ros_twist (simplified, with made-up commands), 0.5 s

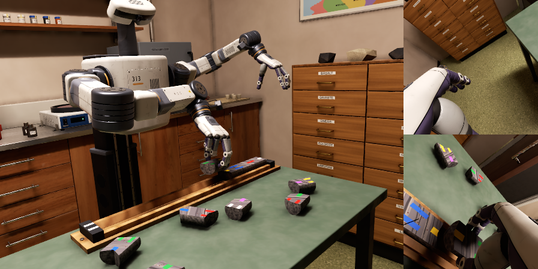R 463 -50 85, -2 -18 -98, 99 -14 0, 41, tips 15 18 124, 23 74 125, 7 74 125, -10 43 56, -22 41 51. L 400 440 266, 0 0 -100, -100 0 0, 96, tips 15 12 123, 21 -106 124, 4 -106 125, -13 -107 122, -28 -104 102. Base. Camera 1024 -783 366, -62 75 -21, 78 63 -6

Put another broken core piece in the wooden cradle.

right_twist: {linear: {x: 0.002, y: 0.006, z: -0.069}, angular: {x: 0.00, y: 0.02, z: -0.02}}
right_gripper: {position: 0.026}
right_thumb: {thumb_x: 0.000, thumb_y: 0.000, thumb_z: 0.000}
right_index: {index_x: 0.000, index_y: 0.000, index_z: 0.000}
right_middle: {middle_x: 0.000, middle_y: 0.000, middle_z: 0.000}
right_ring: {ring_x: 0.000, ring_y: 0.000, ring_z: 0.000}
right_little: {little_x: 0.000, little_y: 0.000, little_z: 0.000}
left_twist: {linear: {x: 0.000, y: 0.000, z: 0.000}, angular: {x: 0.00, y: 0.00, z: 0.00}}
left_gripper: {position: 0.096}
left_thumb: {thumb_x: 0.000, thumb_y: 0.000, thumb_z: 0.000}
left_index: {index_x: 0.000, index_y: 0.000, index_z: 0.000}
left_middle: {middle_x: 0.000, middle_y: 0.000, middle_z: 0.000}
left_ring: {ring_x: 0.000, ring_y: 0.000, ring_z: 0.000}
left_little: {little_x: 0.000, little_y: 0.000, little_z: 0.000}
cmd_vel: {linear: {x: 0.000, y: 0.000}, angular: {z: 0.000}}
